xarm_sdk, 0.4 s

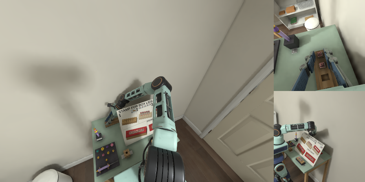R 534 164 43, -3 67 -74, 100 4 0, 30. Camera -1 101 785, 71 -31 -63, -40 -92 0
arm.set_servo_cartesian([534.5, 163.7, 42.7, 179.9, -42.2, 92.4])
arm.set_gripper_position(187)

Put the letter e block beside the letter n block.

arm.set_servo_cartesian([534.5, 163.6, 42.8, 180.2, -41.8, 92.2])
arm.set_gripper_position(58)
